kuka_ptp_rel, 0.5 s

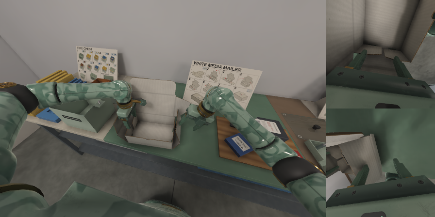R joints 55 17 -52 93 102 -114 90, 467 -21 975, -3 38 -93, 9 -92 -38, 70. L joints 83 55 -96 104 107 -92 -9, 447 284 943, 0 -1 -100, -100 -6 0, 76. Torso joints 384. Base. Head 14 46. Camera 128 20 1423, 68 17 -72, 25 -97 0

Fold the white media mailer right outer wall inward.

R: PTP_REL {A1 0.40, A2 -8.12, A3 -2.06, A4 -5.15, A5 -5.21, A6 1.44, A7 1.57}
L: PTP_REL {A1 0.11, A2 0.05, A3 0.02, A4 0.11, A5 0.10, A6 -0.11, A7 0.09}
L: GRIP(75.7)
